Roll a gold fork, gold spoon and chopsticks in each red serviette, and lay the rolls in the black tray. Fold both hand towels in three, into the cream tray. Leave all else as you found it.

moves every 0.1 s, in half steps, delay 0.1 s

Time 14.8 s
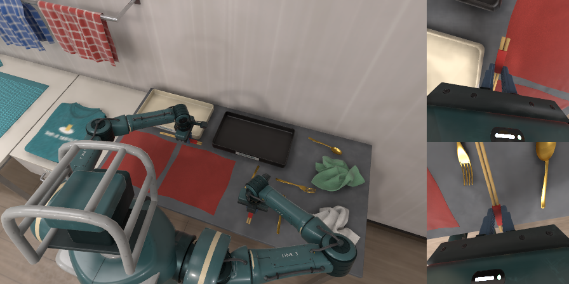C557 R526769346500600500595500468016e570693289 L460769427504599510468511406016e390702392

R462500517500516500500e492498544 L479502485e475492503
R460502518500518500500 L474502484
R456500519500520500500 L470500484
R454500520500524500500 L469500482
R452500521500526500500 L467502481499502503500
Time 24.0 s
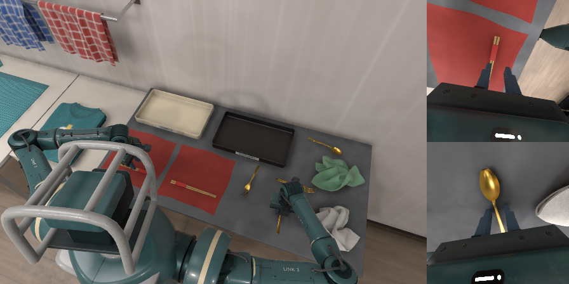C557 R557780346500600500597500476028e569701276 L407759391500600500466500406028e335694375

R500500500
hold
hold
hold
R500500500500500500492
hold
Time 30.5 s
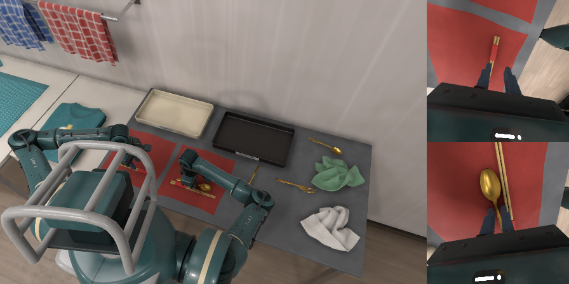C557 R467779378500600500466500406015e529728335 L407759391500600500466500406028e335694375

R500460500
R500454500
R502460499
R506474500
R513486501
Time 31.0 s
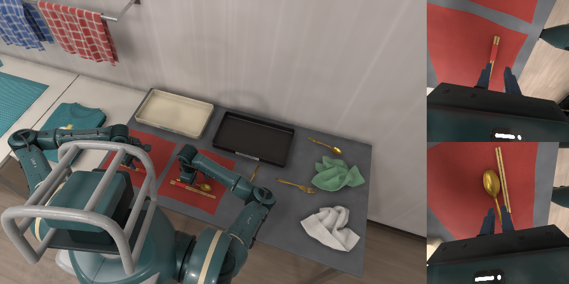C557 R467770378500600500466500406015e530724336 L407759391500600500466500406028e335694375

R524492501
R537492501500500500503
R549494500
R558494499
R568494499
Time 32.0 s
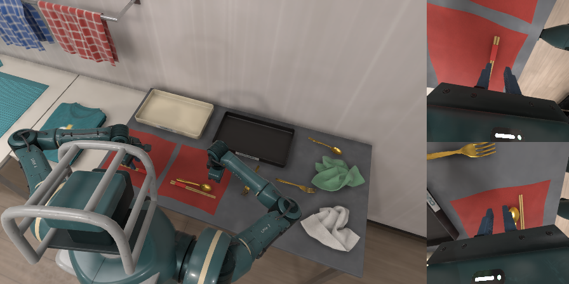C557 R497766378500600500466500406021e548719323 L407759391500600500466500406028e335694375

R599496500
R603498498
R603498498
R603496498500500500504
R599496500
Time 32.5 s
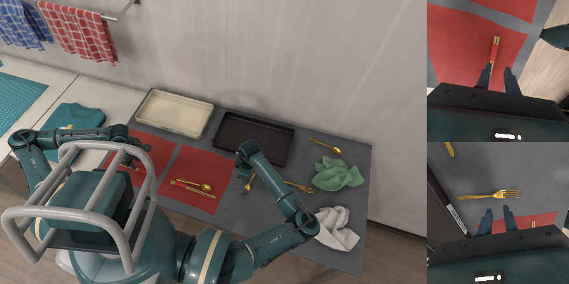C557 R524765378500600500466499406024e558714311 L407759391500600500466500406028e335694375

R596498499
R594498498
R587498498
R582498500
R575500499499500498503
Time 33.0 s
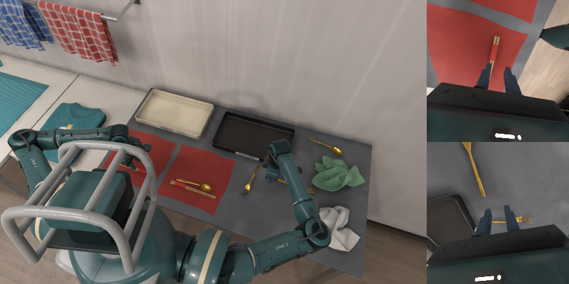C557 R550764378499600500466500406028e563710304 L407759391500600500466500406028e335694375

R566500498
R557502497
R551510497502502499500
R544520498
R536528499500502500500
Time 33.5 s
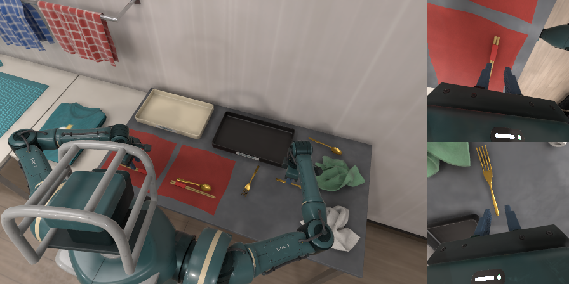C557 R568765378500600500466500406031e564709303 L407759391500600500466500406028e335694375

R528528500
R514518499499502498500
hold
R500500500
hold
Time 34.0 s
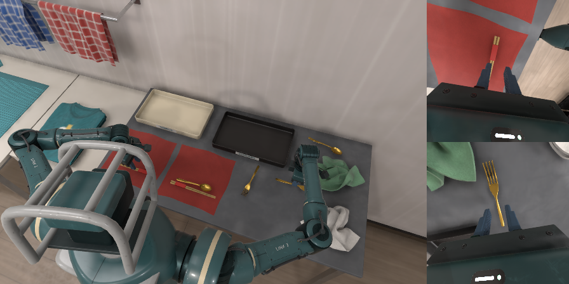C557 R574771378500600500464500407031e563710304 L407759391500600500466500406028e335694375

R500502500500500500497
R500508500500500500497
R500516500
R502522499500502500500
R501526497
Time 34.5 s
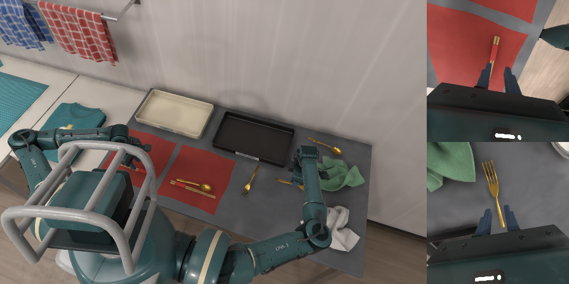C557 R574773378500600500464500407028e563711304 L407759391500600500466500406028e335694375

R501526497
R501524497500500500497
R501520497500502500497
R500516500
R500510500
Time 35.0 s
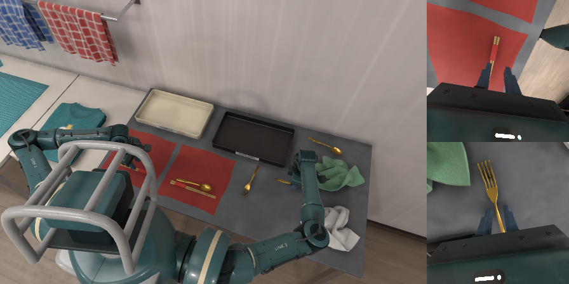C557 R574779377500600499463499407025e562713304 L407759391500600500466500406028e335694375

R500504500
hold
hold
R500500500500500500492
hold
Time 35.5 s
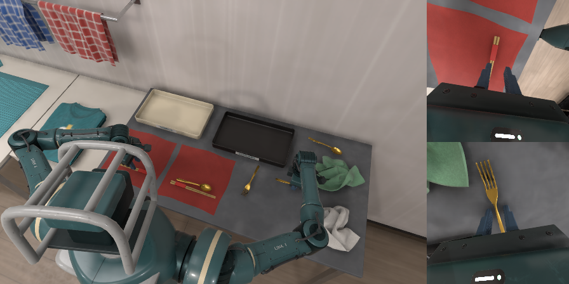C557 R574780377500600500462500407024e562714304 L407759391500600500466500406028e335694375

R500500500500500500492
hold
R500500500500500500495
hold
R500500500500500500497
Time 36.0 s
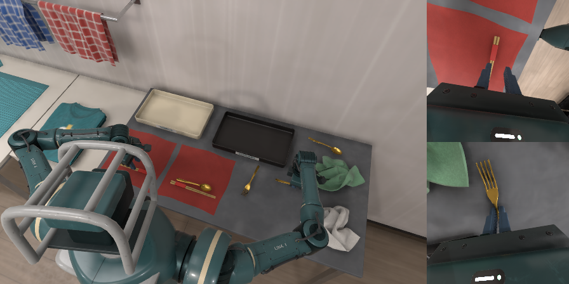C557 R574780377500600500462500407006e562714304 L407759391500600500466500406028e335694375

hold
hold
hold
R493472503
R487448505
R481442507 L499500498
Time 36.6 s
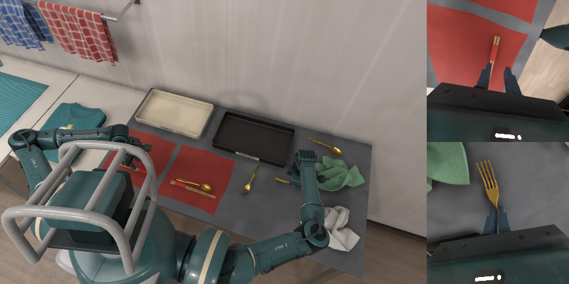C557 R573776378500600500462500407005e562713304 L407759391500600500466500406028e335694375

R477452507
R472472507e503486503
R466490507
R454498508
R442498506501498502500
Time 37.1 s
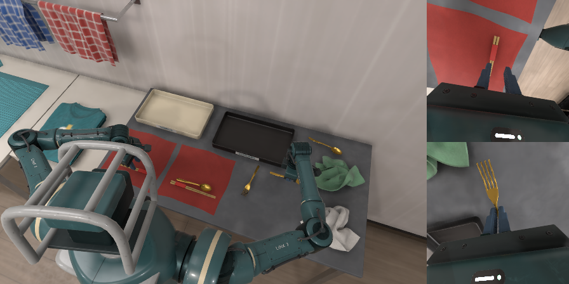C557 R566768379500600500462500407005e563709304 L407759391500600500466500406028e335694375

R432498501
R425498500500498500500
R418500500
R412500500500498500500
R407500498
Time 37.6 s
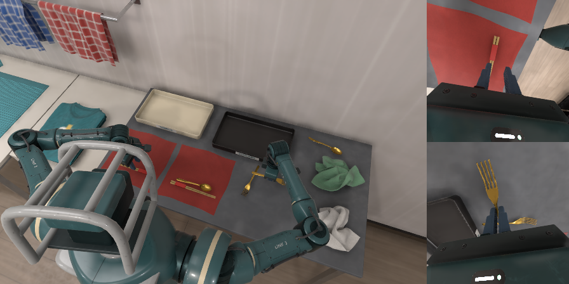C557 R543767379501600500464500407005e561712306 L407759391500600500466500406028e335694375

R404498497501498502500
R400498496
R398500497498496501500
R398500497
R400500496500498500500
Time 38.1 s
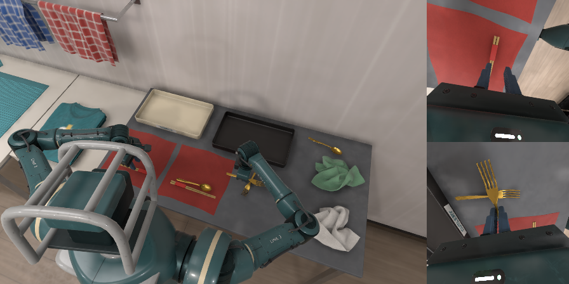C557 R518767378500600500466500406005e557715312 L407759391500600500466500406028e335694375

R403500495500498500500
R403500495500496500500e464510544
R409500497
R414498499501498502500
R420500499501496502500
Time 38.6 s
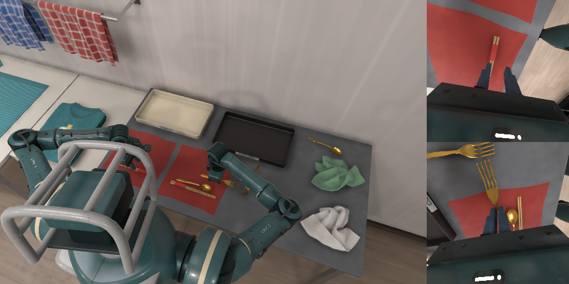C557 R490767377500600500468500405005e545720326 L407759391500600500466500406028e335694375

R426500499
R435500500500498500500
R445502502500498500500
R452510504500496500500
R458520503
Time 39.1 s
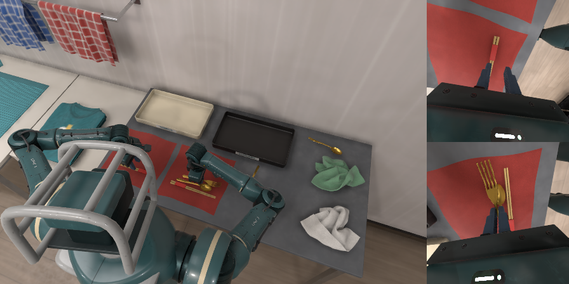C557 R473768377500600500471500404005e534723334 L407759391500600500466500406028e335694375

R467526502
R475526503500498500500
R486518501
hold
hold
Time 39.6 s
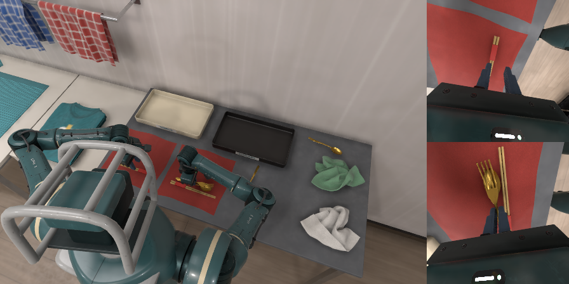C557 R467773377500600500472500404005e529725336 L407759391500600500466500406028e335694375

hold
R502508499
R501516497
R502520495
R502518495
hold
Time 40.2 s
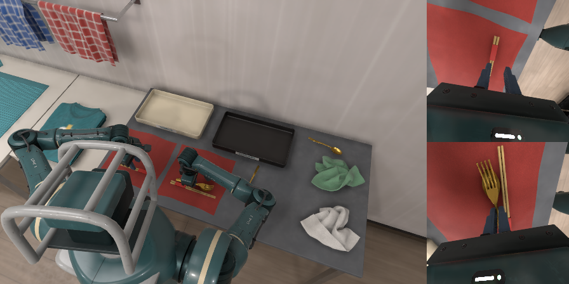C557 R467776377500600500472500404005e530727335 L407759391500600500466500406028e335694375

R500502500
hold
hold
R500502500500500500514
R500502500500500500510
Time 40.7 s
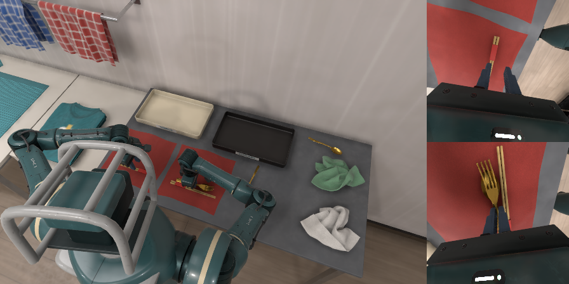C557 R467777376500600500472500404005e530727334 L407759391500600500466500406028e335694375

hold
hold
hold
hold
R500486500 L510500498
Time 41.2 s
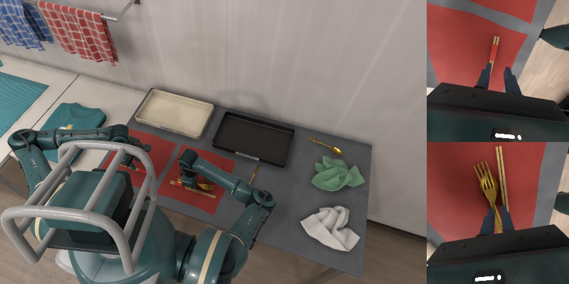C557 R467777376500600500472500404015e530727334 L407759390500600500466500406028e335694375

R500470500 L521500494
R501464502 L526500490
R500468500 L530500488
R502482495 L535504486e530496522
R505496490500500500503 L540508482e533500524
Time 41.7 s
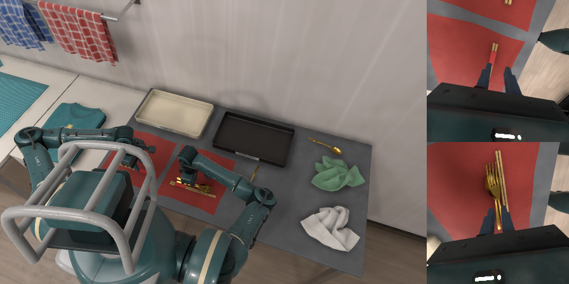C557 R467770376500600500473500404015e531724336 L414760388500600500466500406028e341694379

R509504479500502500500 L546514475
R512506471500504500504 L552518469
R518508465 L555524465
R520508462500502500504 L556526463500500500503
R521508460498504501500 L556528461
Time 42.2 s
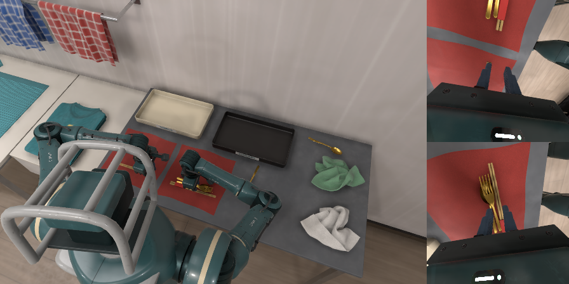C557 R471771369500600500471500404025e536726330 L428764380500600500466500406028e355699387

R521508460498504501503e524516467 L554528464
R519508460500504500500e517528461 L551528465
R518506463500504500503e511532461 L545526467
R516504470500504500500e508528465 L538520472
R513504478e504520473 L531514479
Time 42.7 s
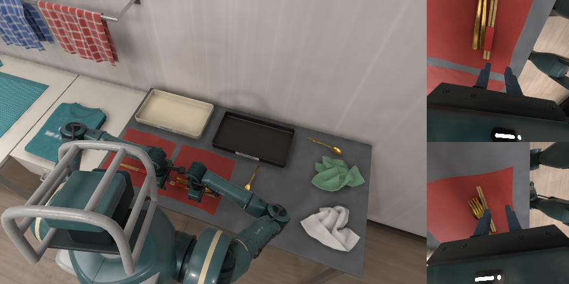C557 R476773360500600500467500406032e540731322 L440771372499600500466500406031e368704390

R506502487 L517508489
hold
hold
hold
R499512498 L499512496
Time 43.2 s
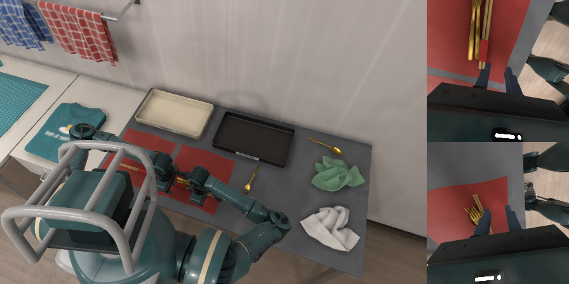C557 R478773356500600500466500406032e541734319 L445773369500600500466500406031e374706390

R499522496 L497522493
R499524496 L497526493
R499522498 L498524494
R499520498 L499522496
R499516498 L499516498
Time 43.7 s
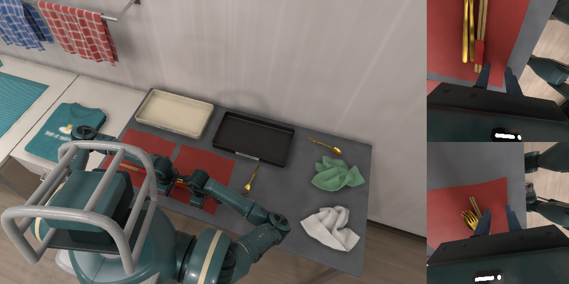C557 R478779356500600500466500406032e541736317 L444779367500600500466500406031e374710389

R500512500 L500512500
R500508500 L500510500e503498501
R500504500
hold
hold
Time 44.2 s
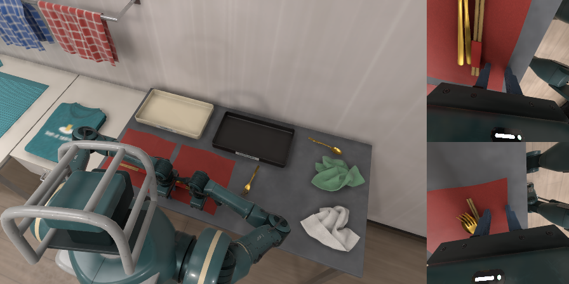C557 R477780356500600500466500406032e541736316 L444781367500600500466500406031e374710389

R501504502500500500494 L501502502500500500495
R501504504500500500490 L501502504500500500490
L500502506
R501504504499502498493 L500502506500500500494
R502504506 L502502506
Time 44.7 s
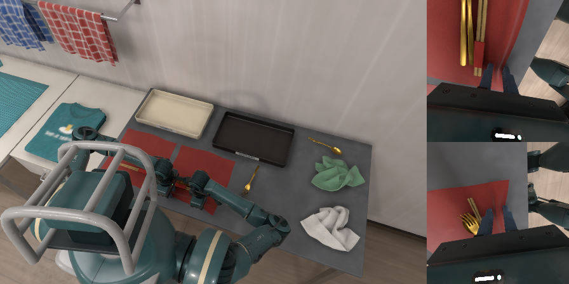C557 R477780356500600500466500406018e541736316 L444781368500600500466500406017e374710389

R504504505500500500496 L502502506500500500495
R504504505 L502502506
R504504505500500500497 L502502506502500499497
R503504507 L503502507
R503504507502500499497 L501502508500500500497
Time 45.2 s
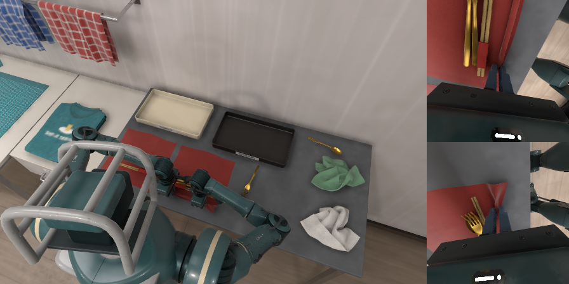C557 R478780357500600500466500406008e541736317 L445781369500600500466500406007e374710389

hold
R503504503 L502502506
R504504505 L502502506
hold
hold
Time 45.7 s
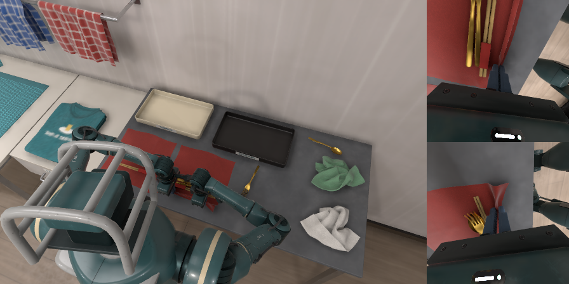C557 R478780358500600500466500406006e541736317 L445781370500600500466500406002e374709390

hold
R501504502 L500502504
hold
hold
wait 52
R501498502496500500500 L501498502498500501500
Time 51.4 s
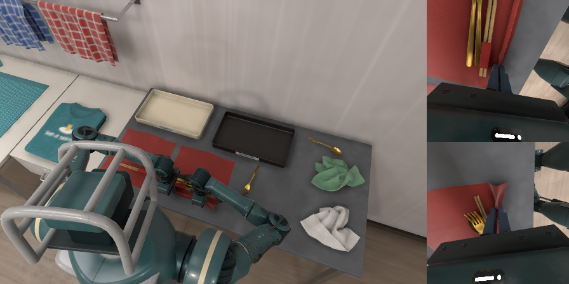C557 R478780359500600500466500406006e541736317 L445781370500600500466500406002e374709390

R501492504494500500500 L501492504496502501500
R502486506494500502500 L502486506494502502500
R502484506494500502500 L501482504493500503500
R501484504493500503500 L501484504491500504500
R502484506491500504500 L502486506491500504500
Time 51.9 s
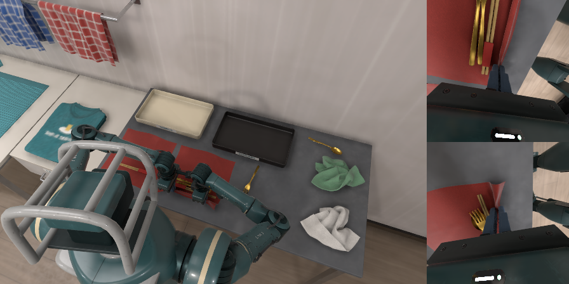C557 R479777360498600494466494406006e540734319 L445778371498600494466493406002e374708390

R504488509489500504500 L504490509489500504500
R504490511487502505500 L504492511487500505500
R505490517483502505500 L507490517484500504500
R506490521481500505500 L508490520481500505500
R506492521480500508500e493480526 L509492522480500508500
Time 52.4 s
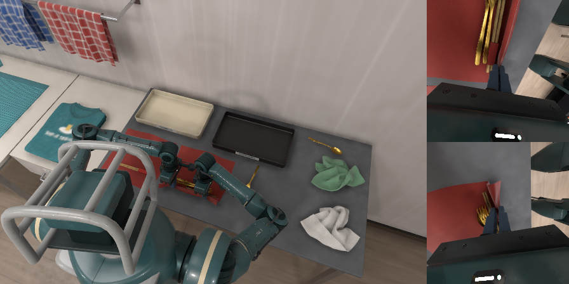C557 R480774363494598482466481408006e539733322 L447775374494598482466481408002e376707390

R511494522480500508500e498470529 L509494522480500508500
R511494522481500507500e499466530 L506494521480500508500
R508494520483500507500e496468527 L505496519481500507500
R507494517484500504500e492474524 L505496517485500506500
R505496513486500503500e492482518 L506496515489500504500
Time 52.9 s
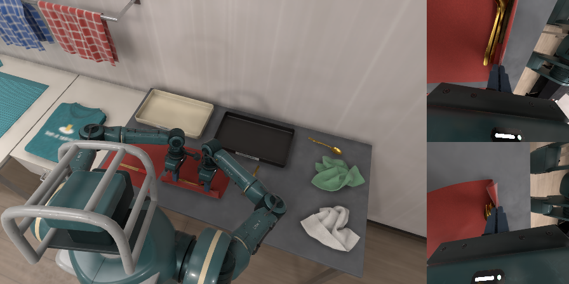C557 R482772369488593464468462413002e537726330 L449774380487592464468462413002e382708391

R503498507e495492510
L501500502498500501500
L498500501
hold
hold
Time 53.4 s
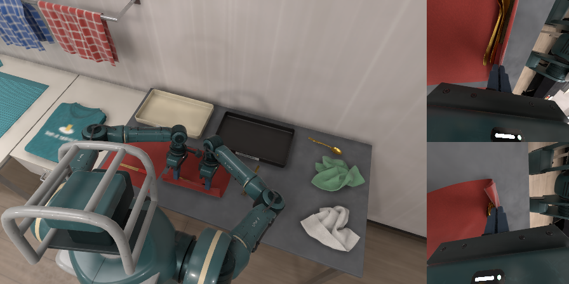C557 R482772370487591460469458415002e536723333 L449773382486591460469458415002e384708391

hold
R502502499
hold
R502502499
hold
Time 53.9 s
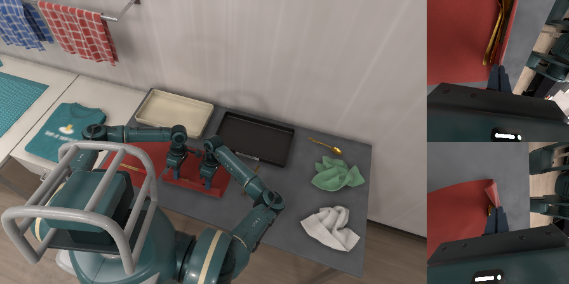C557 R482772370487591460469458415002e536723333 L449773382486591460469458415002e384708391

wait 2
R505500507493500503500 L500500506493500503500
R507500512485500506500e488486518 L503500514485500506500
R507500517481500505500e482476526 L507502517481500507500
R507500517479500506500e478474530 L507502517480500508500
R507500517480500508500e475476529 L507500517481500505500
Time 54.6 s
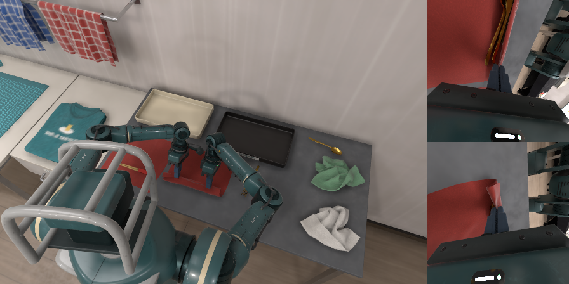C557 R483772372484586452470449419002e534721336 L450774384483586452470449419002e388709390

R507498519483500507500e472478528 L507500517483500505500
R507502519484500504500e469484525 L505504517485500506500
R507506517486500503500e466490524 L505506517488500507500
R506508515488500503500e467492519 L504510516490500506500
R508510514491500504500e466494518 L505510513489500504500
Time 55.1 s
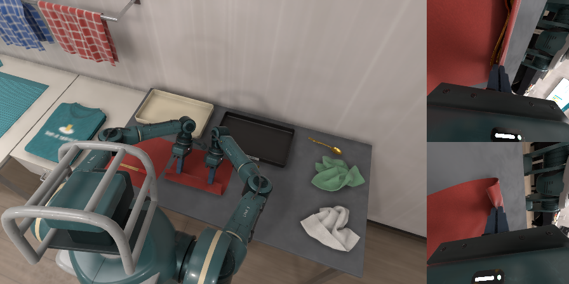C557 R485773377479575437474434430002e524716344 L452774389479575438474434429002e401712388

R507510512493500503500e467498515 L504510511491500504500
R504508509494500502500e470498516 L502508510494500502500
R502506506e483496511 L500506506
R501502502499500498500
hold
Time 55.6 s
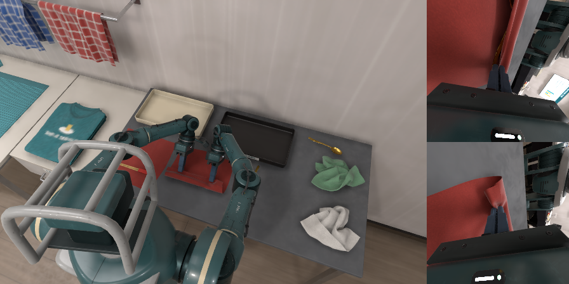C557 R486775380477571433475429434002e518715347 L452777391477571433476429434002e408714385

hold
R502500499500500500516 L498500501500500500516
hold
hold
hold
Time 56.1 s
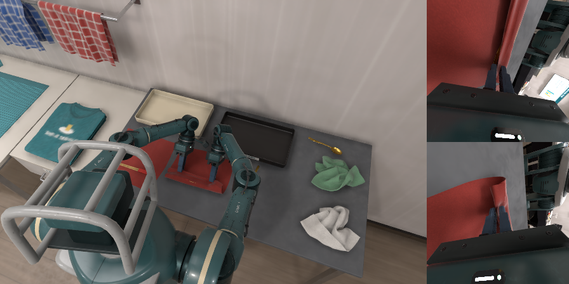C557 R486775380477571433475429434013e518715347 L452777391477571433476429433013e407714385

hold
hold
hold
hold
R498500501
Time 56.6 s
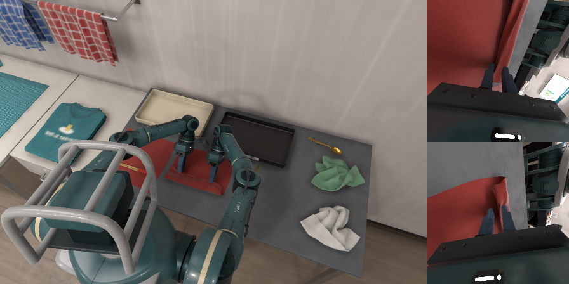C557 R486775380477571433475429434018e518715347 L452777391477571433476429433018e407714385

hold
hold
hold
R502494506 L502494506
R503488512 L505488513
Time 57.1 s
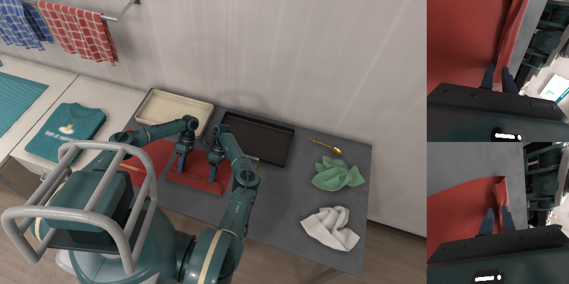C557 R486775380477571433475429434018e517714347 L452777391477571433476429434018e408713385

R505484517 L507484517
R507484519 L507484519
R508484520 L508486520
R506488521 L507488519
R508494520504500499500 L507490519504502499500
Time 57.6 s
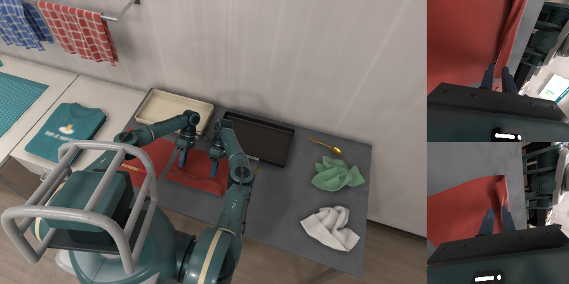C557 R487771384477571433475429434018e512712350 L454773396477571433476429434018e414711384

R508496520507500497500 L506494521507502497500
R509496522513500495500 L509496522514500497500
R507498523517498493503 L509496522517500495503
R510500524522498491500 L508496525522500491500
R510500524527500492500 L508496527526500490500
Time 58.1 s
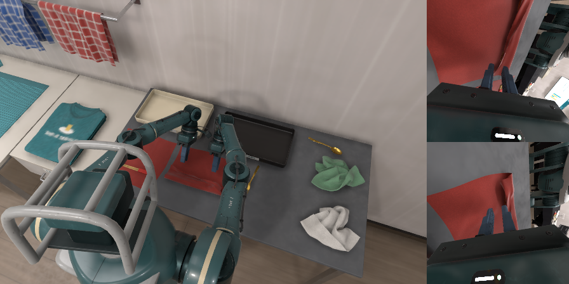C557 R489770390480577440473436428021e510709351 L456771401479577440473436428021e416709384

R510500524531500490500 L508496527531500490500e451476523
R508500525532500489504 L510498524532498489505e449472522
R508498525534500489500 L510498524532498488500
R510498524534500489503 L507498523532500488500
R509500522532500489500 L507498523532500489500
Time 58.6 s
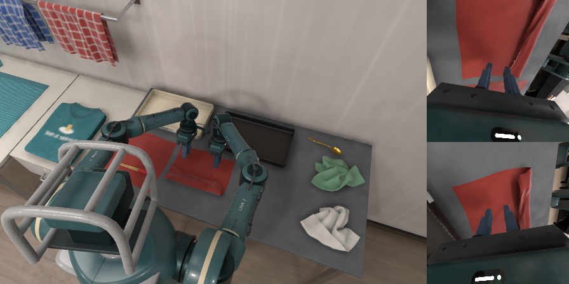C557 R492770398489594467468466412028e527704346 L459770409489594467468465412026e400702390

R508500520531500490500 L507496523532500489504
R505498519529500491500 L507496519530500488500
R505498517527500492504 L507498517526500490500
R505500513520500492500 L504500516520500492500
R506500510517500493500 L503500512517500493500
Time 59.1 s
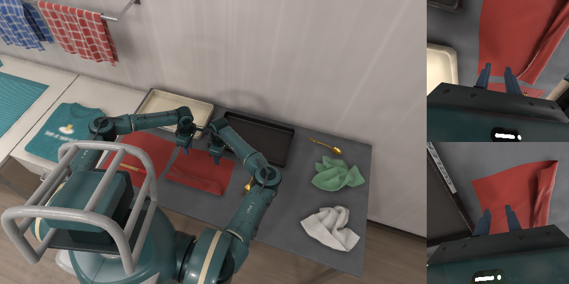C557 R493770403498600494466494406032e534702343 L460770415498600494466494406030e392699392

R503500507 L502500506
L501500502502500499503
hold
L500500500
hold
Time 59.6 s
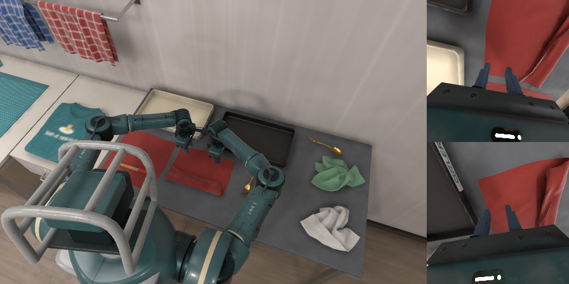C557 R494770404500600500466500406032e535702342 L461770416500600500466500406033e391698392

hold
R502510506500500500497 L502510506
R504520511 L504522511500500500496
R505528513 L505530513
R506528515 L504530516
R504526511 L505528513
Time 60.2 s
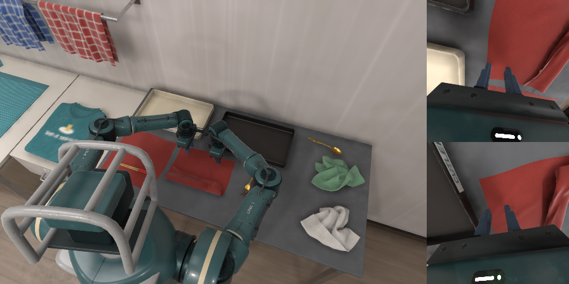C557 R495774406500600499466499406029e533703343 L462774418500600500466500406029e393701392

R503524507 L504524509
R501522504 L501522504
R501518502 L501518502
R501514502 L500514500
R500510500 L500512500
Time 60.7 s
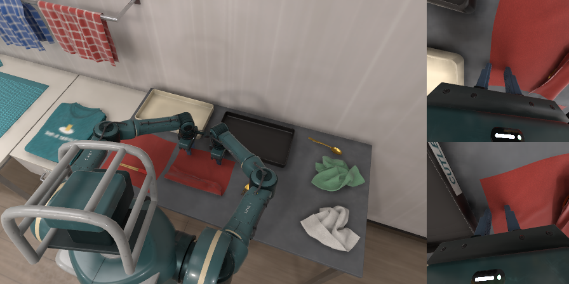C557 R495780408500600500466500406029e530707344 L462780420500600500466500406029e396705391

hold
R500502500500500500497
hold
hold
hold
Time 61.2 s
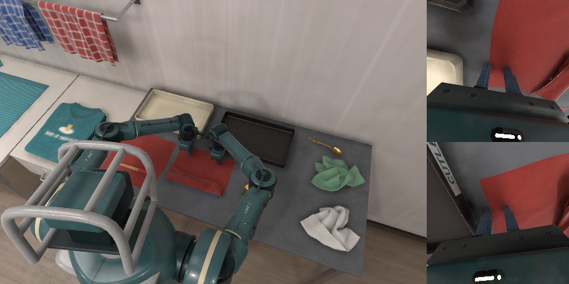C557 R495781408500600500466500406026e530707344 L462782420500600500466500406029e396705390

hold
R502504499 L500502500
L500504500500500500497
R499504498
hold
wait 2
